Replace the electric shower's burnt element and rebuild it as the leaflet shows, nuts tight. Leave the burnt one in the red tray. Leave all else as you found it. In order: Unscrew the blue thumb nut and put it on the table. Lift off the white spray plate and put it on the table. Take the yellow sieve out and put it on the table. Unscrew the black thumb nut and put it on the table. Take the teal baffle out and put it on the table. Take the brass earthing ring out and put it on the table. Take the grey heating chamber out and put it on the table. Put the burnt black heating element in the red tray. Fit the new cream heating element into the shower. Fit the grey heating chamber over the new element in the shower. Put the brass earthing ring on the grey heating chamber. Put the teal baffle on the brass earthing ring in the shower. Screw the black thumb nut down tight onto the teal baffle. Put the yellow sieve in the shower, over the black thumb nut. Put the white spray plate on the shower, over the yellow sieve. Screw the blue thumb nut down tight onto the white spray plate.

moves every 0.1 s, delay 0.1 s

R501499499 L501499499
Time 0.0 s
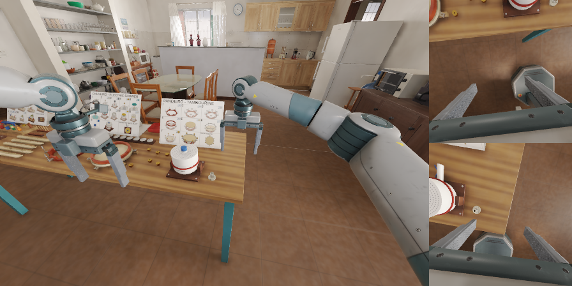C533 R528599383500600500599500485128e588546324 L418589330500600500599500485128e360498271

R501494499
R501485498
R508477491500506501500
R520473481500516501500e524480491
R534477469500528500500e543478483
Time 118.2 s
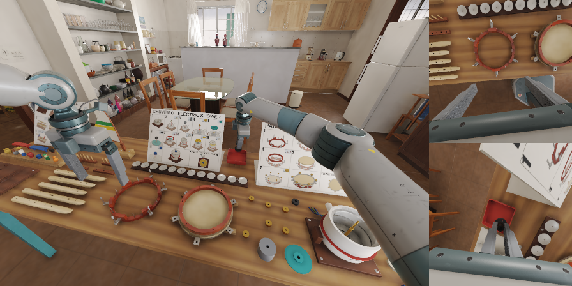C534 R533619417501596528501528404017e579555326 L418587330500600500599500485128e360497271

R502515503
R503506500501500500500
hold
hold
R501499499
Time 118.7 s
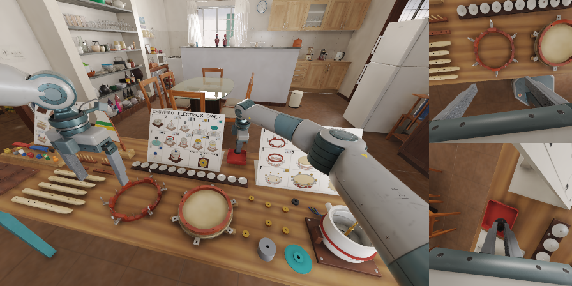C533 R534622418501596529501529404017e579557326 L418587330500600500599500485128e360497271

hold
R501502500
R501507503
R502515505
R501524506
R501528504
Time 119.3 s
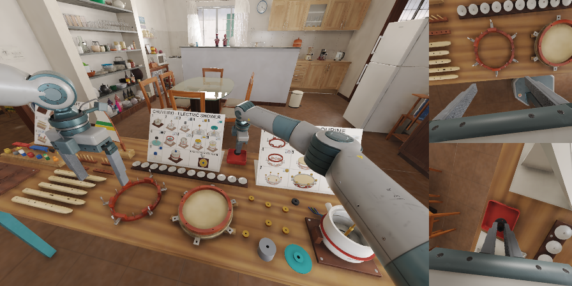C533 R534628420501596529501529404017e576560327 L418587330500600500599500485128e360497271

R501526502
R502520500
R501514499
R501508499
hold
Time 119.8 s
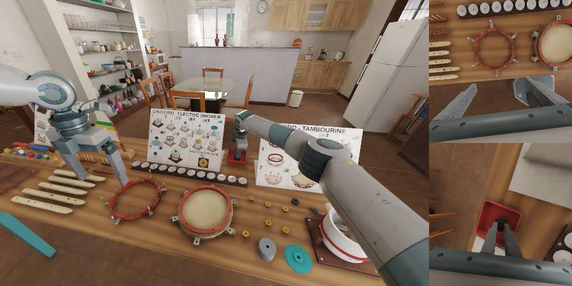C533 R534635421501596529501529404017e574565326 L418587330500600500599500485128e360497271

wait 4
R501499498
R501498497
hold
hold
hold
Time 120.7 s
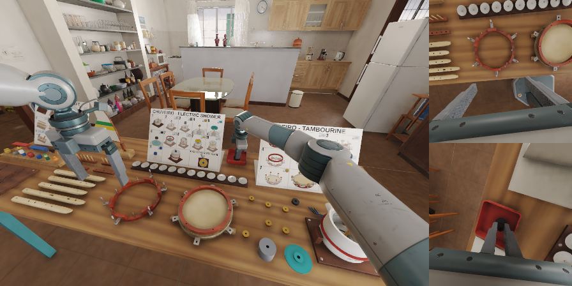C533 R534636421501596529501529404017e575565326 L418587330500600500599500485128e360497271

R501499499500500500510
hold
hold
R501499498
R501497498
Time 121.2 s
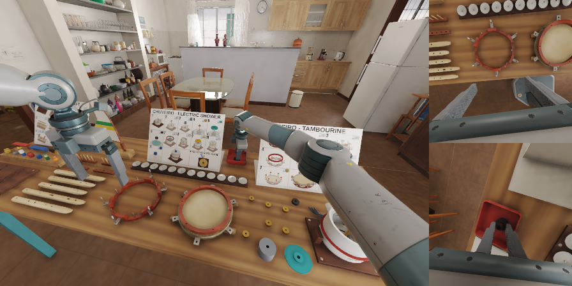C533 R534636421501596529501529404027e575565326 L418587330500600500599500485128e360497271

R501490498
R501479498
R501462495500498499500
R502449490500497499500
R504444476499495499500
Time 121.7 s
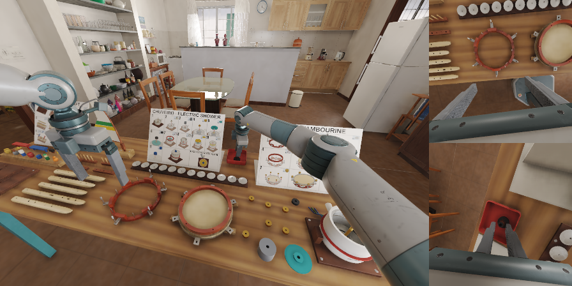C534 R534625420501596529503529404027e577559326 L418587330500600500599500485128e360497271

R507447461498494498504
R510456448497493498500
R512464440496492498500
R514472435496492498500
R516477433495492499500
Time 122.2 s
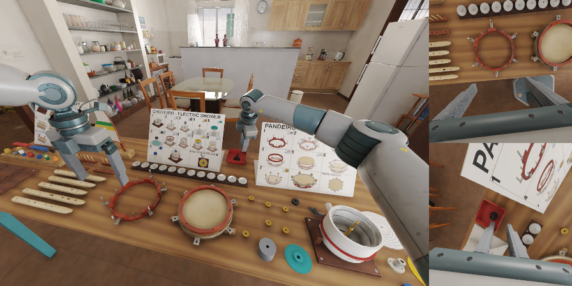C533 R538607399501596527513526404031e598548321 L418587330500600500599500485128e360497271

R519482432495493499500
R521485431495493499500
R523488432495493498500
R525490432495492498500e541490475
R529492433494492498500
